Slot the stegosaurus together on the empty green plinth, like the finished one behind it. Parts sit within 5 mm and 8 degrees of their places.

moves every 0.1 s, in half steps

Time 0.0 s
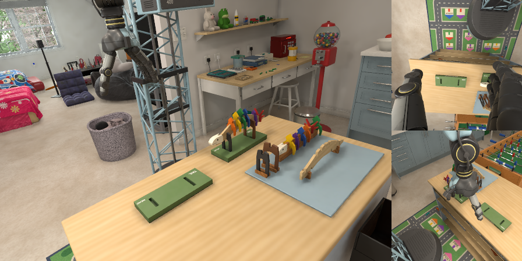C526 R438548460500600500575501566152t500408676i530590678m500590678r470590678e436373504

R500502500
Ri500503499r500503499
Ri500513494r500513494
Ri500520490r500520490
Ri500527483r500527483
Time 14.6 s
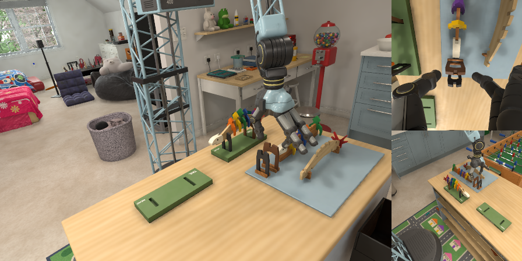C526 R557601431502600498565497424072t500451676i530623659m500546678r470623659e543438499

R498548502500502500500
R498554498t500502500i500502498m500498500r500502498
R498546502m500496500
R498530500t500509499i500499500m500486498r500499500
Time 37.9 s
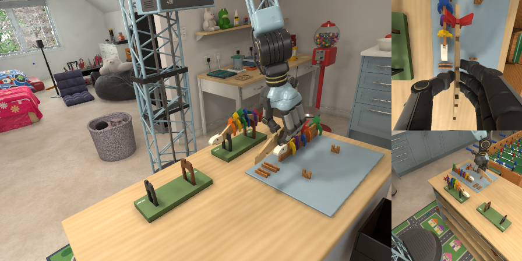C526 R561593425516599504564493423002t500486675i530511678m500511678r470511678e532436491

R391488483
R392488481
R392488481
R394488481
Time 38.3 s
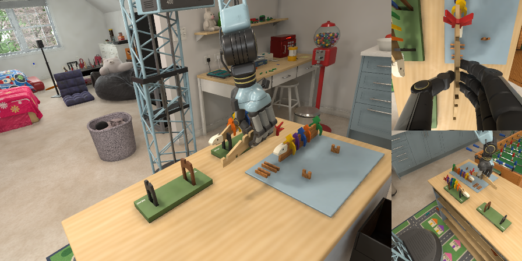C526 R537590421516599504563493423002t500486675i530511678m500511678r470511678e518430485

R393488483e440476479
R393488483e442478482
R394486481e438480481
R392486479502502500500e434482483
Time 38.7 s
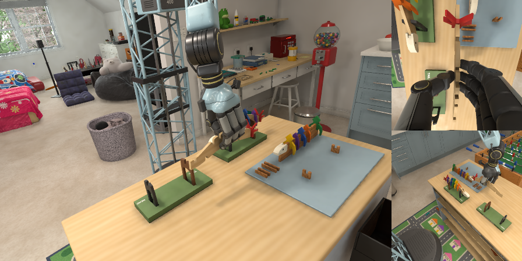C526 R514587416516599505563494423002t500486675i530511678m500511678r470511678e504425480

R391490483e435486485
R391490483e435486487
R392490481e435488489
R394494481e435494489
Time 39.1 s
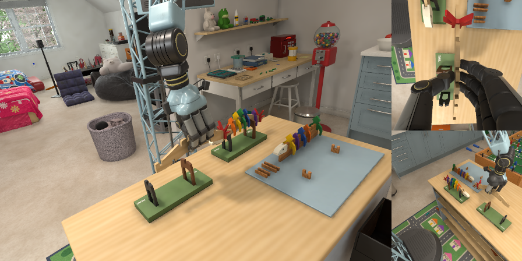C526 R491585412516599505563494422002t500486675i530511678m500511678r470511678e489424477

R400510482e441508490
R411528484
R441544492
R468550496t500525487i500485493m500484493
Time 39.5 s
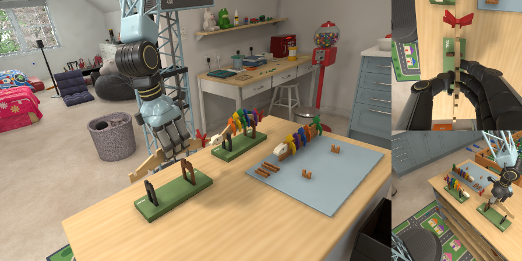C526 R474591410516599506563494422002t500486675i530511678m500511678r470511678e478430474

R488544498
R498530498
R500514500
hold
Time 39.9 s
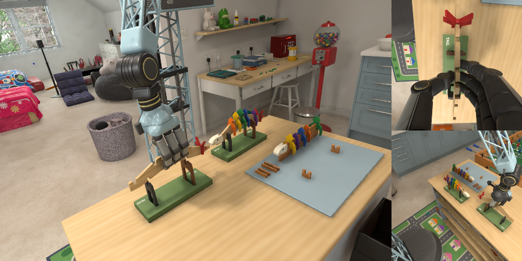C526 R473596409515599506563495422002t500486675i530510678m500511678r470511678e476436473

hold
hold
R500508500497502495500
R498512498495504491500
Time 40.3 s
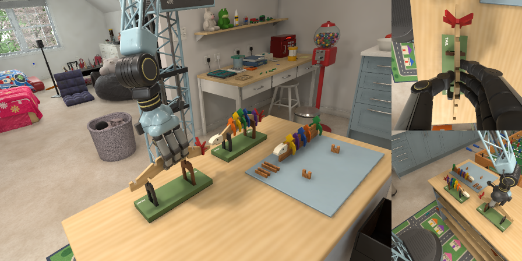C526 R474597409517598504562492422002t500486675i530510678m500511678r470511678e475436472

R494518497
R498520498501500496500
R502522500503500496500
R500520500
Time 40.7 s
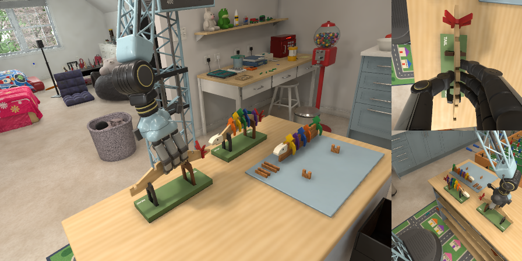C526 R473600409520598504561491421002t500486675i530510678m500510678r470511678e471439472

R498516500
R498512500
R502510500498500502500
R502514500497500504500
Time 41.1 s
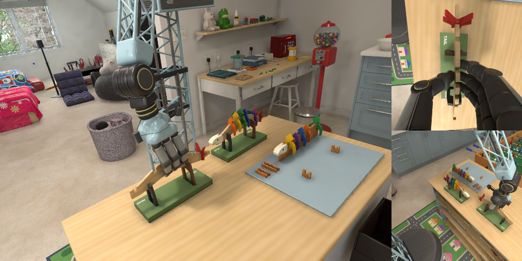C526 R473602409520598503561490422002t500486675i530510678m500510678r470511678e470441472

R502518500497500504500
R502524500
R502520502
hold
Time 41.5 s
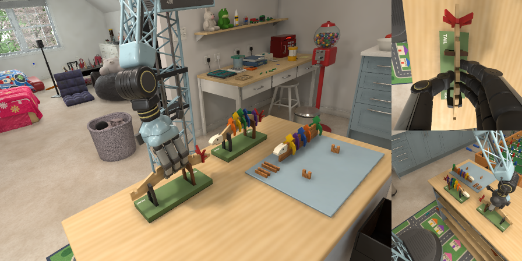C526 R473604409519598502561490422001t500486675i530510677m500510678r470511677e471442472

R505510505
R507510505
R507510505
hold
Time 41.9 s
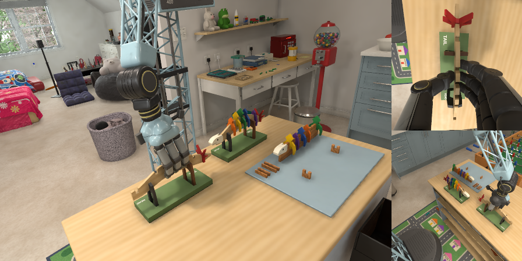C526 R473604409519598502561490422001t500486675i530510677m500510678r470511677e472442472

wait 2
Rt500514494i500495498m500489496r500494498
Rt500500502i500511504m500511504r500513505
Rt500464510i500558507m500534508r500564506
Rt500438506i500599489m500566503r500603485
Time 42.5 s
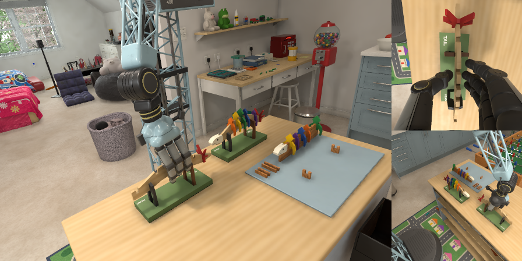C526 R474606410519598503561490422039t500470682i530545686m500532685r470549686e472443472

Rt500431499i500588481m500565497r500584481
Rt500451492i500552478m500544493r500545480
Rt500473492i500520487m500522494r500516489
Rt500487495i500512491r500512490
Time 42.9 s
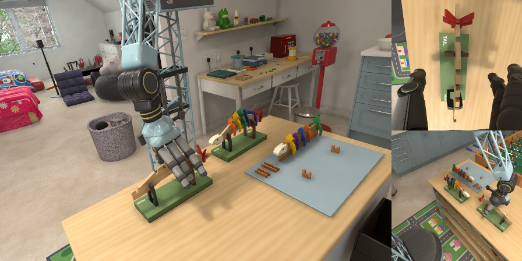C526 R474605410519598503561490422152t500411678i530617664m500588679r470616664e472443472

Rt500494497i500509492r500511491
R500494502t500501498m500498499
R502480502t500506499m500493499
R510460503t500508499m500491499
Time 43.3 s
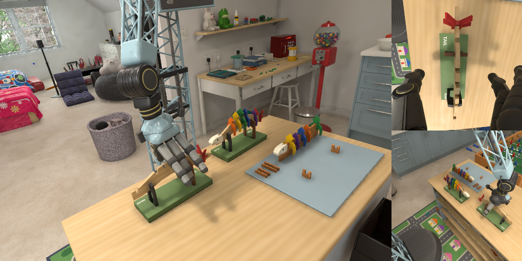C526 R474602410519598502561490422148t500413676i530624657m500584678r470625657e472440472

R521438507t500509499m500490499
R544432514t500510500i500501500m500490500e542426514
R571446524500500502500t500508500m500490500e562434517
R593472531499498504500t500507500m500490500
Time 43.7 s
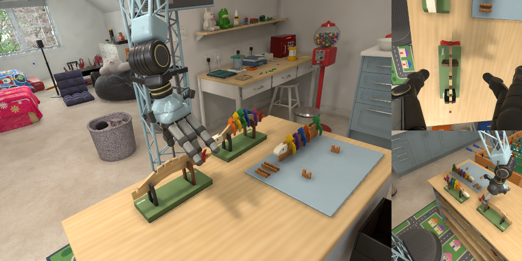C526 R486590414518598501561490422124t500424676i530625656m500572678r470625657e479427474

R600494534499498504500t500506499m500489500
R604510537499500504500t500506499m500489500
R604514535497500506500t500507499m500489500
R604514535497498506500t500508500m500489500
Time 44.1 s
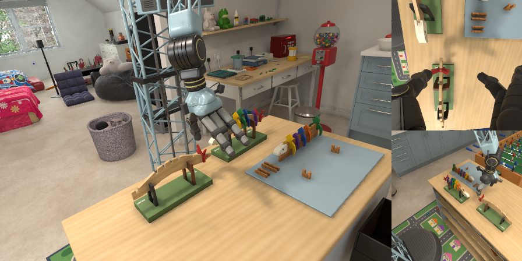C526 R508591421515599500562491422103t500431676i530625657m500558678r470625657e495423478

R604512535495498505500t500509500m500489500
R602514537495498507500t500509500m500489500e600498536
R602512537497498508500t500509500m500489500e605504541
R606514537497498508500t500509500m500488500e601506544
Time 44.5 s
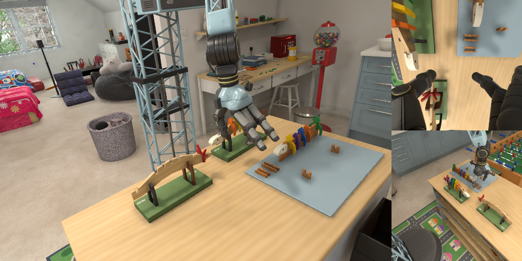C526 R530593429510599498563492423080t500441676i530625657m500545678r470625657e515424485

R604514535495498505500t500509500m500488500e596508548
R602514535495498505500t500509500m500488500e594510552
R600514534497498506500t500510500m500488500e591514555
R600514534497498504500t500511500m500495500
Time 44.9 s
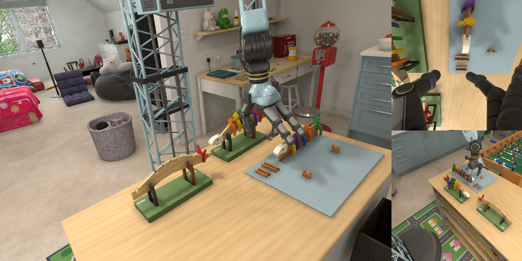C526 R552596436506600495565492424055t500452676i530625657m500530678r470625657e535427495

R596518534497500504500t500512500m500495500
R583522528t500512500
R565526523t500512500
R544526514t500501500
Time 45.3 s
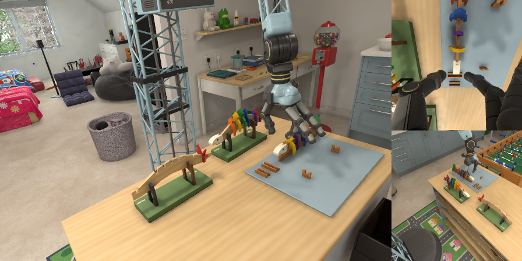C526 R569600442504600495565493424039t500465676i530625657m500527678r470625657e549434505

R523524507t500506499i500498502m500488497r500497503
R510516501t500502500i500499500m500500501r500500501
Rt500505500m500502501
Rt500504500i500501499r500501499
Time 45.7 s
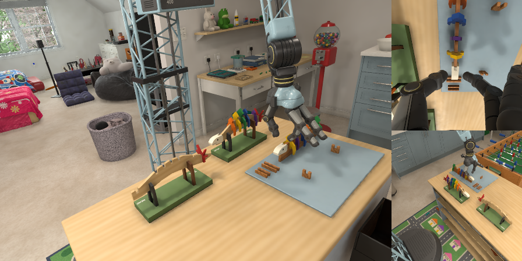C526 R571603443505600494565493424034t500468676i530620661m500525678r470624658e551437506

Ri500503497
Rt500502500i500503497
R500510500i500505496m500501500r500502498
R500522500
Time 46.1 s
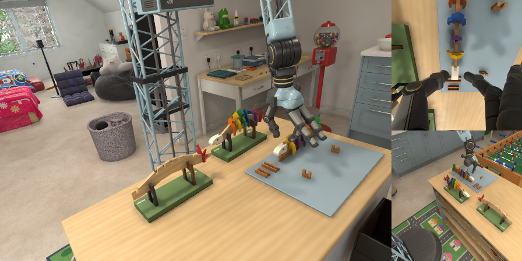C526 R571604443505600494565493424033t500470676i530621661m500527678r470623659e551437506

R500536502i500505496
R500548500i500504496
R498550502t500503500i500502498m500497500r500502498
R500536500i500500499m500495498
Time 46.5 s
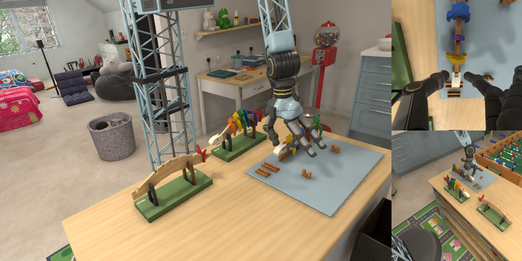C526 R570613443505600495565493424031t500472676i530625657m500526678r470622659e550446504

R500520502t500509497i500495505m500485495r500499501
Rt500502500i500501500m500499500r500503497
Rt500504499i500499501m500495499r500502498
Rt500498501i500502498m500506502r500504497
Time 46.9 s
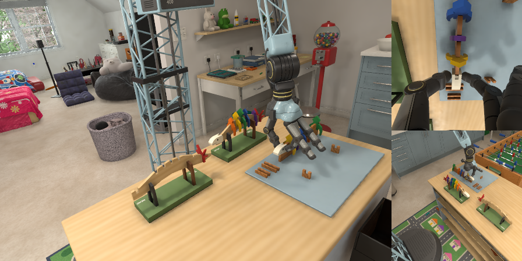C526 R570614443505600494565493424020t500476675i530622660m500519677r470621660e550448504

Rt500500501m500504501r500503497
Rt500502501
Rt500503501
Rt500504501
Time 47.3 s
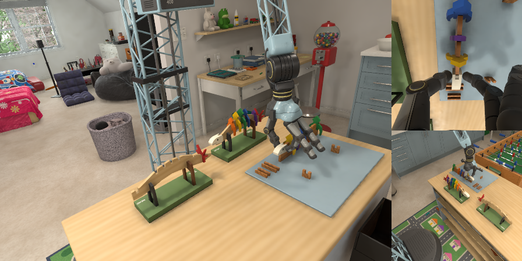C526 R570614443505600494565492424023t500477676i530622660m500523678r470624657e550447504

Rt500504500
Rt500503499i500503497m500496499
Rt500510496i500500499m500483495r500495504
Rt500519491i500497502m500470487r500493506
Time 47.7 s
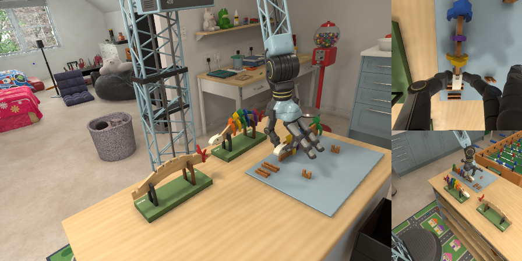C526 R570614443505600494565492424016t500480675i530619662m500519677r470622659e550447504

Rt500526487i500494504m500463481r500492506
Ri500495504m500465481r500492506
R500496498t500527487i500497502m500464481r500492506
R500482498i500498501r500492505e502478502
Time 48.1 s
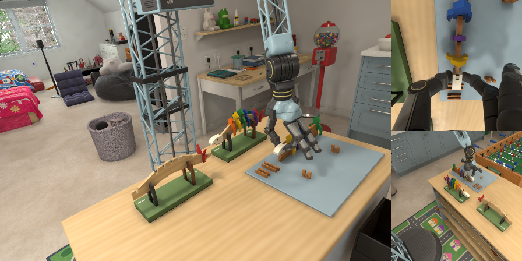C526 R570614443505600494565493424014t500481675i530609670m500518676r470612666e550447504

R500460498r500492505e505456509
R498434500i500501499r500492505e505434511
R479428491i500503498r500492505e488424500
R445442478t500526488r500492504e464432481
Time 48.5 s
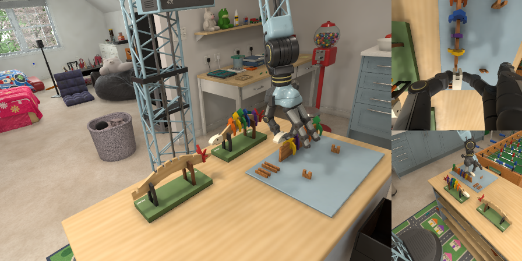C526 R567600442505600494565492424014t500481675i530604673m500518676r470602672e549436505

R416464466500500498500r500492504e446450464
R405478458e433460456
R403486460498500498500e424468451
R403490460496500497500
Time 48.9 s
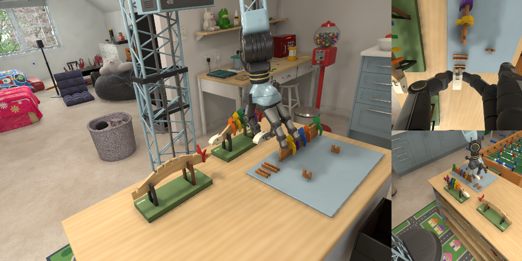C526 R547595433507599493565490424014t500481675i530605672m500518676r470596676e536428495

R403492460495500495500r500498501
R401490458495502495500
R401490460495502495500
R402492462495500495500
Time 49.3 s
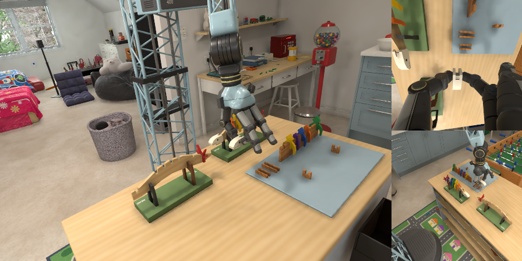C526 R526593424510599488564485424014t500481675i530605672m500518676r470595676e515423485

R405492460493500495500
R403492460493502495500
R403490460493502493500
R403490460493500493500e386492478
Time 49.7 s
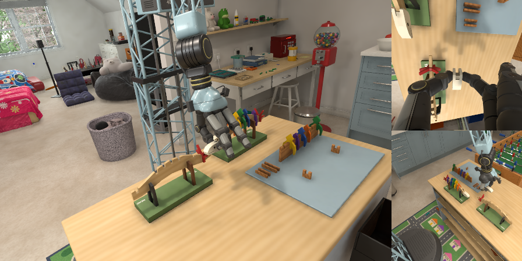C526 R505591415514598483562478425014t500481675i530605672m500518676r470595676e491421478

R401492460493500495500e391494485
R403492460493500495500e391498489
R403492460493502493500
R403492460493502493500
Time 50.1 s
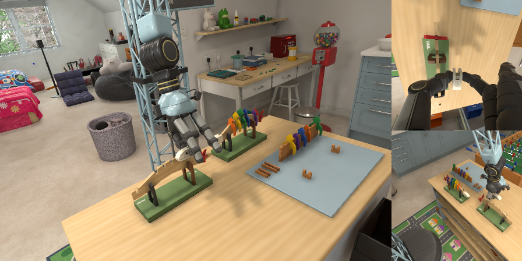C526 R484589406518596478561472426014t500481675i530605672m500518676r470595676e467421475

R403490460495500495500
R405490460495500495500
R405494460
R401498460496502497500
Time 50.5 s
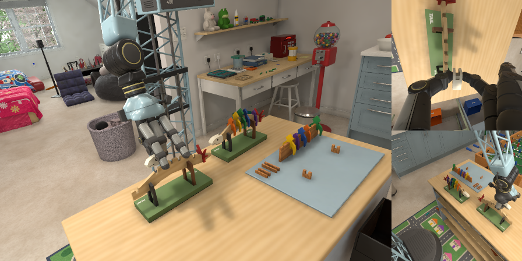C526 R463587398520595475560468427014t500481675i530605672m500518676r470595676e449423476

R409510461496500497500
R418530466496500497500e454544500
R439546475e468552498
R466552483
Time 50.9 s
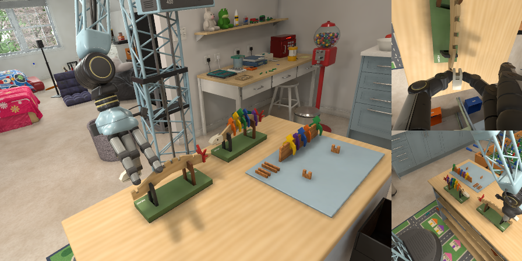C526 R448593391522594474560466428014t500481675i530605672m500518676r470595676e438433475

R485548494
R496536499
R500520500
R502508500
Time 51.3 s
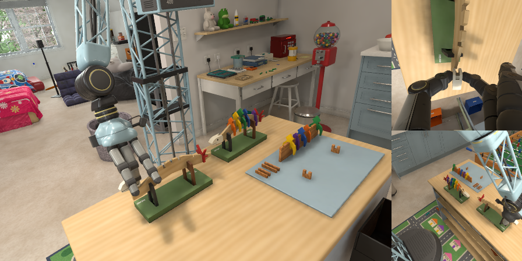C526 R447599390521594473560466428014t500481675i530605672m500518676r470595676e437440475

hold
hold
hold
R498506500497502504500
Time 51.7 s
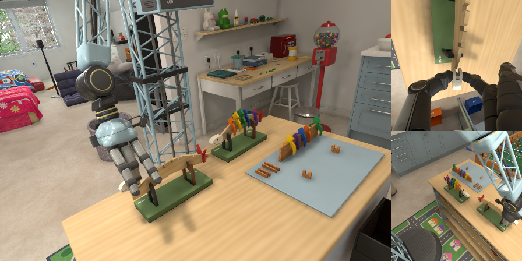C526 R447600390521594473560466428014t500481675i530605672m500518676r470595676e437440475

R498512500
R500512500497500504500
R500508500
R502504498
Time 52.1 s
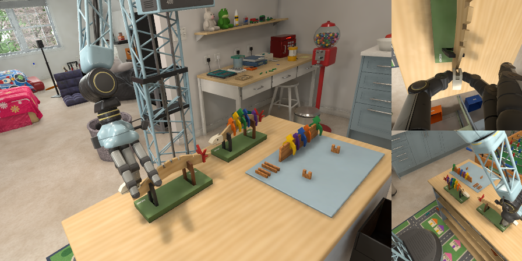C526 R446601390519594472560466428014t500481675i530605672m500518676r470595676e437441475

R505502495502500500500
R507502493511500508500
R507502493520500517500e600508482
R509502491525500522500m500463480e618524482
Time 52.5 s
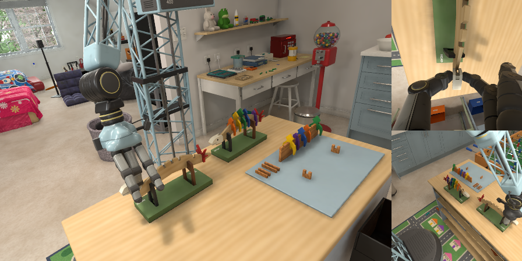C526 R448602389512597481562478425014t500481675i530605672m500518676r470595676e448443473

R505502491527502524500
R505502493522502519500
hold
R498504502
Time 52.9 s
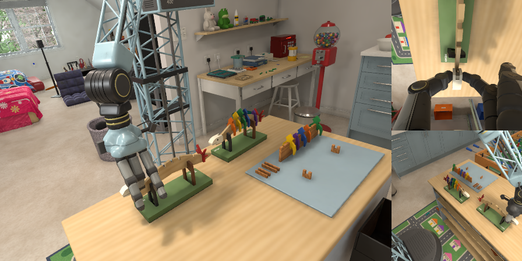C526 R448602388502600493563493423014t500481675i530605672m500518676r470595676e465450471

hold
hold
hold
R500502500
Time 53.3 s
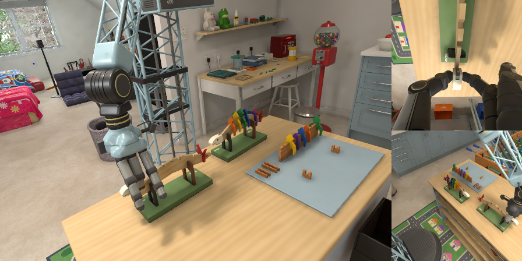C526 R448602388502600493563493423014t500481675i530605672m500518676r470595676e465450471

R500506502
R499512504
R499518504
R500520502
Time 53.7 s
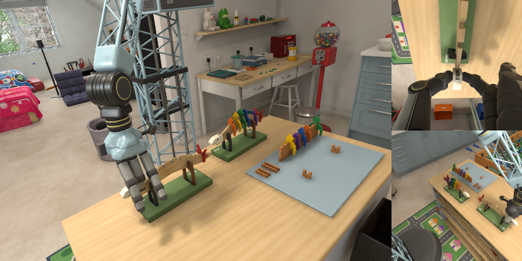C526 R448604389502600493563493423014t500481675i530605672m500518676r470595676e465452471

R500520502
R500518502
R500514500
R500510500
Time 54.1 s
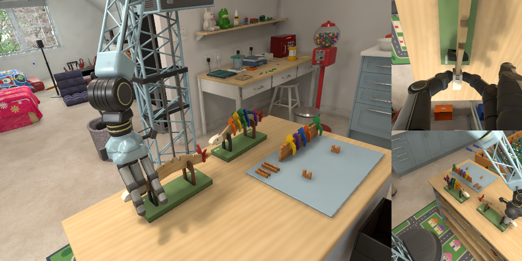C526 R448607389502600493563493423014t500481675i530605672m500518676r470595676e465455471

hold
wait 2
Rt500513495i500501499m500480492
R500506500t500499500i500501500m500499500
Ri500501500m500501500
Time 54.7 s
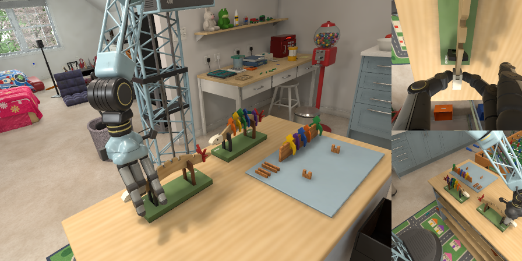C526 R448607389502600493563493423016t500480675i530604673m500520677r470595676e465455471

hold
Rt500500499
Rt500499500i500501499m500500499r500502499
Rt500496500m500502500
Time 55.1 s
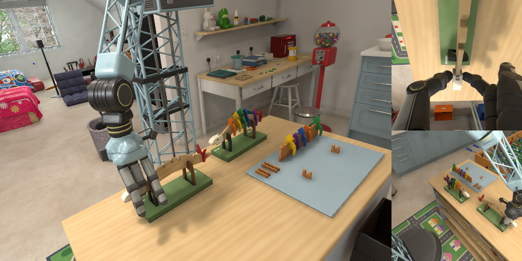C526 R448608389502600493563493423019t500479675i530603673m500521676r470595676e465456471

Rm500503500
hold
Rt500497500i500512492m500502501r500513493
R500494502t500495500i500517488m500504501r500520489
